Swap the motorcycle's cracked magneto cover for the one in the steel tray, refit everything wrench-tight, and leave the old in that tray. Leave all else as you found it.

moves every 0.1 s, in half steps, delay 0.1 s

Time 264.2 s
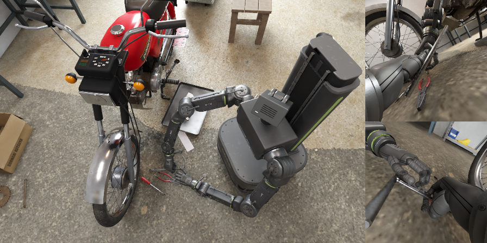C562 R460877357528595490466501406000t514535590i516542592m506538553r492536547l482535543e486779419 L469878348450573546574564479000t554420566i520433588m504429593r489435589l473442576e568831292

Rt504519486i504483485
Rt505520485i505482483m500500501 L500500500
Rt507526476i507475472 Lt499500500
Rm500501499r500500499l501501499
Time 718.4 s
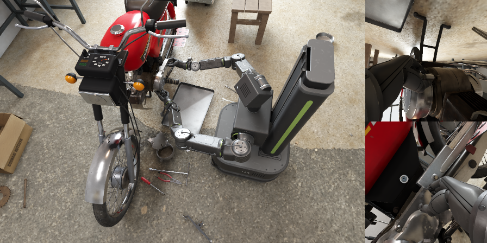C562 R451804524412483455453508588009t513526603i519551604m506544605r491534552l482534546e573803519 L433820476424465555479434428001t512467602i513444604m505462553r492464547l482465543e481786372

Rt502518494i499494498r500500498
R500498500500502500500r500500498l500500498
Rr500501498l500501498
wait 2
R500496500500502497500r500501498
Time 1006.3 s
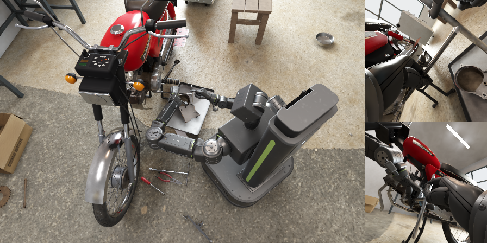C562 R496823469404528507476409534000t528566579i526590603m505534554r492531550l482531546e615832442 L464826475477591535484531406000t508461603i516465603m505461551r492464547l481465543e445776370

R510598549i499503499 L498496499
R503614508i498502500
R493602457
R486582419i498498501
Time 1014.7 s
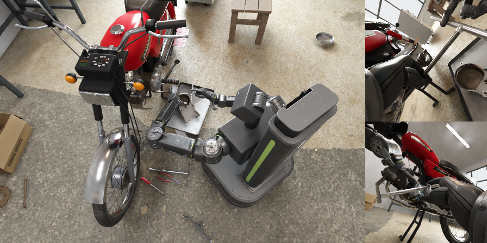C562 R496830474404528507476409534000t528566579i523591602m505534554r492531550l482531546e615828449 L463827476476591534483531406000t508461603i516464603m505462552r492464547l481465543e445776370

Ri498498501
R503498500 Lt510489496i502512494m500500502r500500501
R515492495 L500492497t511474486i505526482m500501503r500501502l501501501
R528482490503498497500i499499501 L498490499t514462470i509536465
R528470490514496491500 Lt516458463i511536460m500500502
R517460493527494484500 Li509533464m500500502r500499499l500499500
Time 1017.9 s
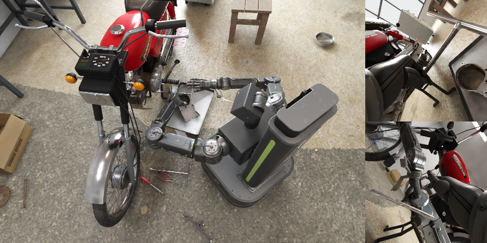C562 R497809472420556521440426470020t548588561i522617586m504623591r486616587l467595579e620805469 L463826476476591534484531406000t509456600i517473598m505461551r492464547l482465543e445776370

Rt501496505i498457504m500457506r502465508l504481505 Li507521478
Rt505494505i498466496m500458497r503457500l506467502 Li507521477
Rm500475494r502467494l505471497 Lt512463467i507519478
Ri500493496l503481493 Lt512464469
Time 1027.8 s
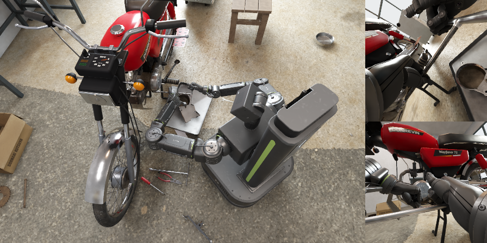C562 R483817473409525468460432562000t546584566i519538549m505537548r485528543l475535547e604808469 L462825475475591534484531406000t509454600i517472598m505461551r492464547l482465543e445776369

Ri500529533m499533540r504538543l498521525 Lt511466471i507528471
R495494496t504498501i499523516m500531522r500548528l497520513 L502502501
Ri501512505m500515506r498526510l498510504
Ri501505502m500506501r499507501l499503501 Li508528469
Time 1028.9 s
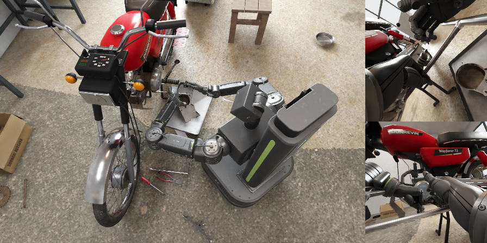C562 R483816472410523464458434563000t554580567i520567588m504571594r489566589l473558576e604807470 L462826475476591534484531406000t510453598i517473597m505461551r492464547l482465543e445776369

R500506503518502497500
R502512504529502494500
R503514505538500490500
R503518505543500490500
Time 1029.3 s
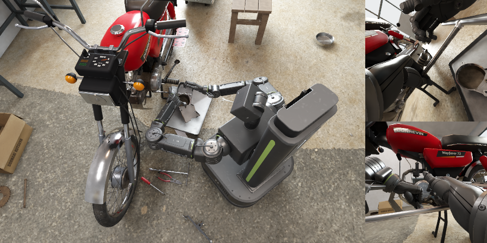C562 R483818473410529468457429556000t554580567i520567588m504571594r489566589l473558576e604807470 L462826475476591534484531406000t510453598i517473597m505461551r492464547l482465543e445776369

R502520504546500490500
R500524503545502491500
R500524503543502490500 Lt510467474i507526473
R502526501543502490500
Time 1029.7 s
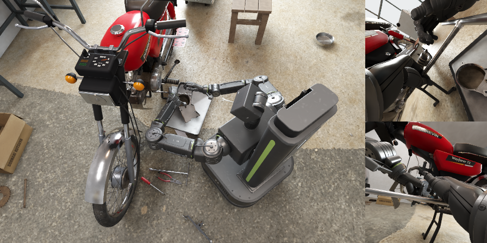C562 R483822474412541477453419536000t554580567i520567588m504571594r489566589l473558576e604805471 L462826475476591534484531406000t510453598i517474597m505461551r492464547l482465543e445776369

R502528501543502490500
R501524498538502490500e497496503 Lt510467473i507527470
R501520498529500494500e496496502
R501512498517500496500e497496503
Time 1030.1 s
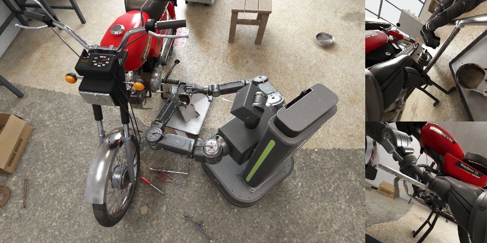C562 R484827474414550490449415516000t554580567i520567588m504571594r489566589l473558576e604805471 L462826475476591534484531406000t509454599i517473597m505461551r492464547l482465543e445776369

Re497500500
Lt511466471i507526472
hold
hold
Ri499489494m500488493r501489493l501491495
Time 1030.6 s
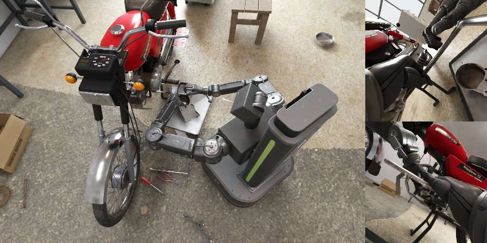C562 R484828474415551492448415512000t554580567i520567588m504571594r489566589l473558576e604805471 L462826475475591534484531406000t509454599i517474597m505461550r492464547l482465543e445776369

hold
Ri500490493m500489493r501489493l501492494
Ri500492492m500490492r500491492l501493493
Ri500493492m500491491r500492492l501494493
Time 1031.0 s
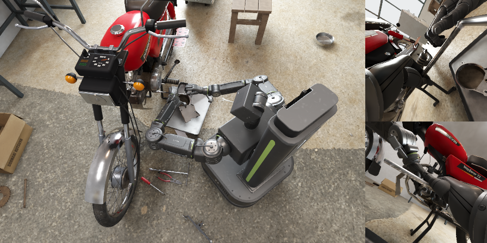C562 R484828474415551492448415512000t554580567i519556581m504558586r490554581l474548570e604805471 L462826475475591534484531406000t509454599i517474597m505461550r492464547l482465543e445776369

Ri500493492m500492491r500493491l501495493 Lt511467472i507525473
Ri500494492m500494491r500494491l501496492
Ri500495491m501494490r500495491l500497492
Ri500495491m500494490r500495490l500497492 Lt510468474i507526472
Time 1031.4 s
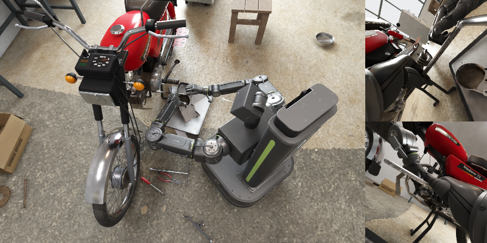C562 R484828474415551492448415512000t554580567i519547570m504548574r490545570l475542560e604805471 L462826475475591534484531406000t510453598i517474597m505461550r492464547l482465543e445776369

Ri500495491m500495490r500495490l500497492
Ri500496491m500495490r500496490l500497492
Ri500500501m500500501r500500501l500500501
Ri500500499m500500499r501500500l500500501
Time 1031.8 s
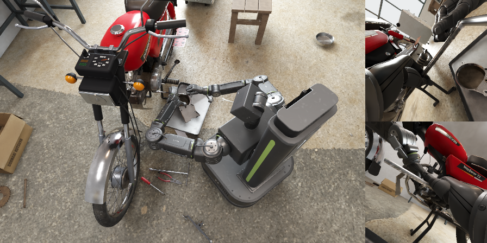C562 R484828474415551492448415512000t554580567i519541560m504541561r490539557l475538550e604805471 L462826475476591535484531406000t510453598i517474597m505461550r492464547l482465543e445776369

Ri500500499m500500499r500500499l500501500
Rm500500497r500500498l500500499
Ri500500497m500500497r500500497l500500499 Li507525473
Ri500500497m500500496r500500497l500500499
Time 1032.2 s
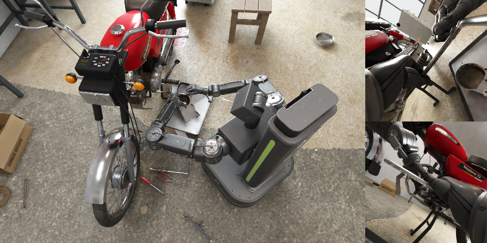C562 R484828474415552492448415512000t554580567i519541560m504542561r490539558l475539552e604805471 L462826475475591535484531406000t510453598i517475596m505461550r492464547l482465543e445776369

Ri500500496m500500496r500500496l500500498
Ri500500496m500500496r500500497
Ri500500496m500500496r500500497l500500498
Ri500500496m500500496r500500497
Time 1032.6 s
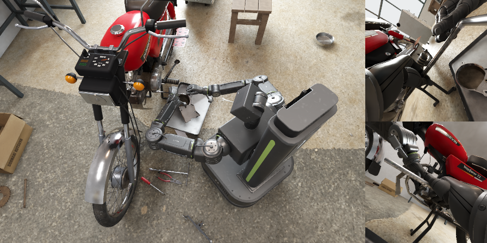C562 R484828474415552492448416512000t554580567i519541558m504542556r490540553l475539550e604805471 L462826475476591535484531406000t510453598i517474597m505461550r492464547l482465543e445776369

Rm500501496r500501497l500500498
Ri501500496m500501496r500501497
Rm500501496r500501497 L501496498
Ri500500496m500501496l500500499
Ri500500496m500501496r499501497l500500499 Lt509468475i506524474
R507498498m500501496r499501497 L507496498
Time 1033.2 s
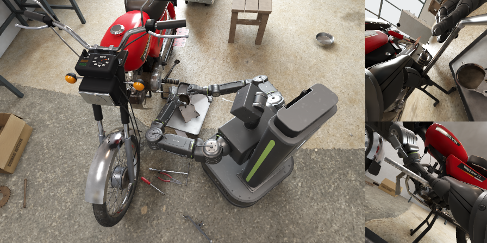C562 R484828474415552492448416512000t554581567i519540557m504541554r490540550l475539548e604805471 L462826475475591535484531406000t510453598i517475596m505461550r492464547l482465543e445776369

R535496493498498499500i500500496m500501496l500500499 L535496491496500499500
R567496487498496496500i500500496r500501497l500500499 L567496481491498498500i507525473
R589492480497492492500i500500496m500501496r500501497 L589498471488494492500
R595488477495488485500i500500496r500501497l500500499 L594500465486490485500e508502521
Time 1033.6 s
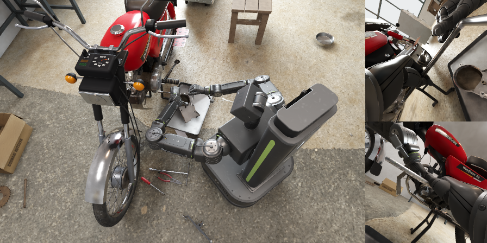C562 R488828474415552492447416511000t554581566i519539555m504541553r489539548l475539546e608804471 L467826474476591533485530406000t510453598i517474597m505461550r492464547l482465543e445776370

R592486477493484481500r500501497 L593500464486488480500i507526471
R585484479493482481500i500501496m500501496r500501497l500500499 L585500463486488480500
R560488486496486486500i501501496r500501497 L561500473491492486500
R532494491r500501497l500500499 L532498485t510467473i507526471
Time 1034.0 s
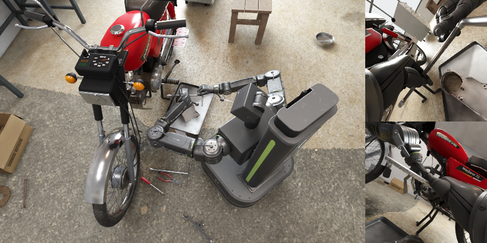C562 R504827470421560484439422510000t554581566i519537552m504541553r489538546l475539545e622795474 L482826468482595524494523403000t509454599i517474597m505461550r492464547l482465543e446777373

R511498496i501501496r500501497 L510498495498500496500
Ri500501497r500501497l500500499
hold
R500498500i500502498r500502497l500500499 Li507526472
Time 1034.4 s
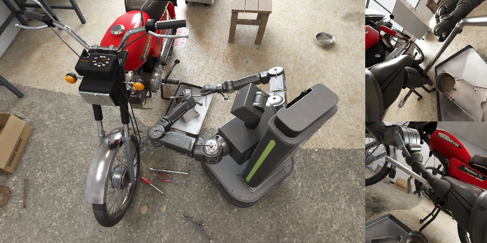C562 R508826469424562481436424508000t553581566i519537548m504540553r490537544l475538545e625791474 L486827466485596522497521402000t509454599i517474597m505461550r492464547l482465543e447778374

Rm500501496
Ri500502499r500502497
Ri500503499m500501496r500502497l500501499 B500498497
B501494487
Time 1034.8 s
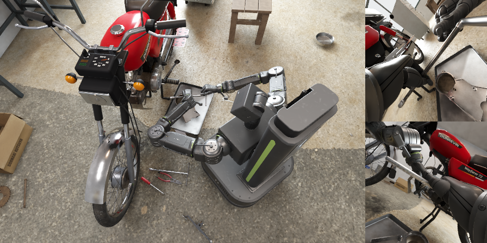C562 R508826469424562481436424508000t553581566i519537547m504540552r490536542l475538544e625791475 L486827466485596522497521402000t509454599i517474597m505461550r492464547l482465543e447778374

Rm500502496r499502497 B502487473
Ri500503500m500502496 Lt511466471i507525472 B503479458
B503472446
Rm500502496l500500499 Li507525473 B503467435
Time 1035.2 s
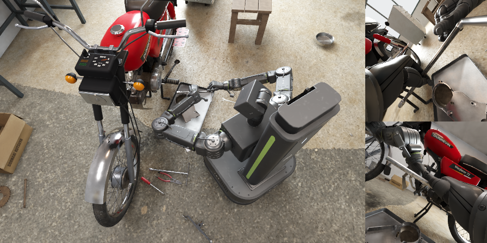C562 R522826478423562488437424513000t553582566i519538546m504539551r489536539l476538544e636791474 L501827477487596523488521403000t509454599i517474596m505461550r492464547l482465543e452778386

Rm500502496 B503464428
Rm500502496 B503461423
Rl500501499 B503460422
Rm500502496 Lt510467473i507525472 B503461423
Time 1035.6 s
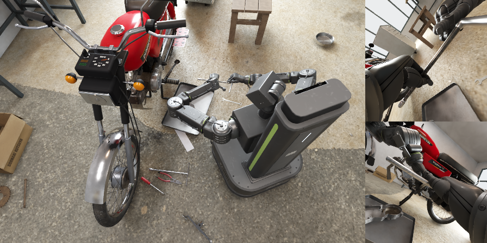C562 R560826494422562504441424526000t553582566i519538546m504538548r489536539l476538544e669790467 L538827499492597525468521408000t510453599i517474597m505461550r492464547l482465543e471778418

Rm500502496 B503464428
B503468435
B502473446
Li507525474 B502479458
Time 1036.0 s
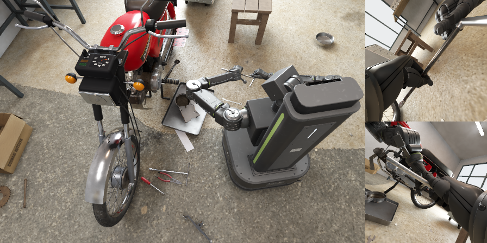C562 R598826503424562520447424537000t553582566i519538547m504537545r489536539l476538544e701790454 L578827511497597526451521416000t510454599i517475596m505461550r492464547l482465543e497778446

L500496497 B502486471
B501493486
Li507526471
hold
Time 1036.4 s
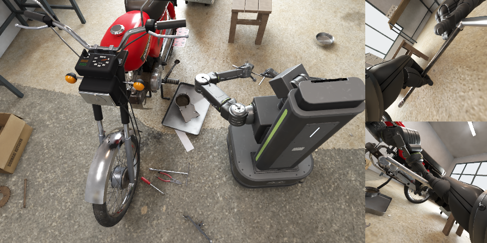C562 R612826504426562525450424541000t553581566i519538547m504537545r489536539l476538544e714790446 L593827513499597526445521419000t510453598i517474597m505461550r492464547l482465543e510778457

hold
hold
R496516499498500499500 L496518499498500499500i507525473
R493534499498500496500 L493538499496500499500
